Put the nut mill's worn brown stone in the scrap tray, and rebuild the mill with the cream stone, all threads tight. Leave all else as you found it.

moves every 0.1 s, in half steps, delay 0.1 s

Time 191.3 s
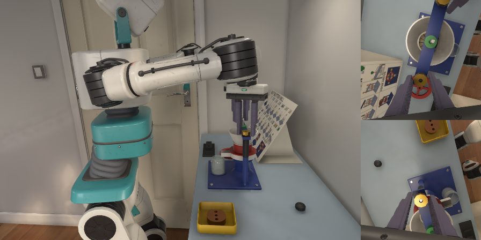C516 R556573449500600500412500548038e530506379 L561573491500600500407500463037e515503550

R500500500501390502500 L500500500500390500500
R500502500500390500500 L500500500500390500500e500490496
R500500500500390500500 L502500499500390500500
R500500500500390500500 L500500500500390500500e498486496
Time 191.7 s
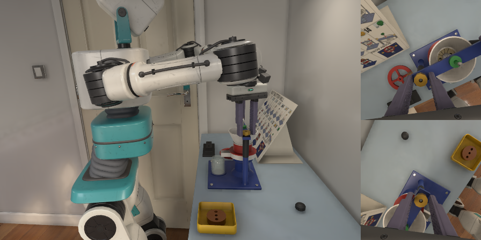C516 R556573449500600500406500467038e530507379 L562573491500600500465500406037e515501550

R502500499500390500500 L500500500500390500500
R500500500500390500500 L500500500500390500500
R500500500500390500500 L500500500500390500500e498488496
R500500500498390501500 L500500500500390500500
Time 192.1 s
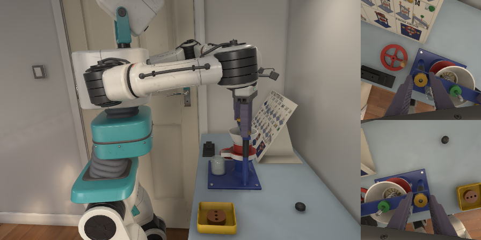C516 R556573449500600500462500408038e530509378 L562573491500600501546501411037e515498549

R500500500498390501500 L500500500499390498500e497484497
R500500500501388502500 L500500500499390498500
R500500500501388502500 L498500501500390500500
R500500500500390500500 L500500500500390500500e498484494
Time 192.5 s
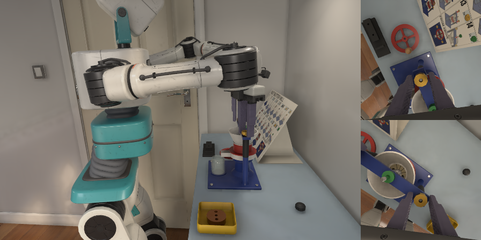C516 R556573449500600500543500410038e530510379 L561573491500600500597500475037e514495548

R500500500500398500500 L500500500500396500500
R500500500500436500500 L500498500499436498500
L499500498499478498500
hold
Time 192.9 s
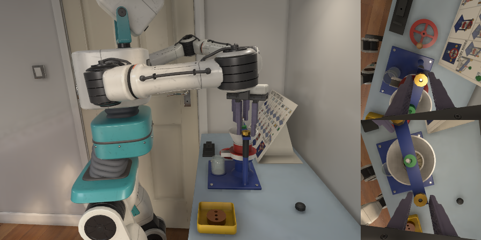C516 R556573449500600500587500450038e530511379 L561573491500600500594499534037e514493547

R498500501500500500462 L500500500500500500463
hold
R500500500
hold
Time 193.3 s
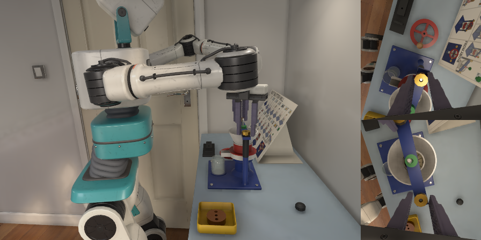C516 R556573449500600500587500450038e530511379 L562573491501600500594499534029e513493548

hold
hold
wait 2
R502500499499544498500 L500500500501544502500
R502500499499588498500e499490498 L500500500501588502500e502512504
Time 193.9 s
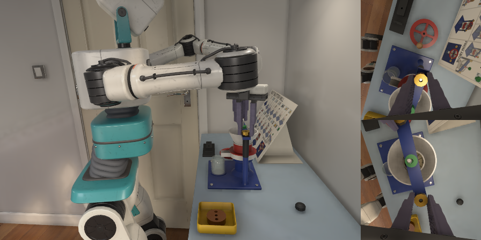C516 R556573449500600500587500450029e530511379 L562573491501600500594499534029e513493548

R502500499499602498500 L500500500499602503500
R502500499499602498500 L500500500499602503500e502512504
R502500499499604498500 L500500500501602502500
R502500499499604498500 L500500500500604500500
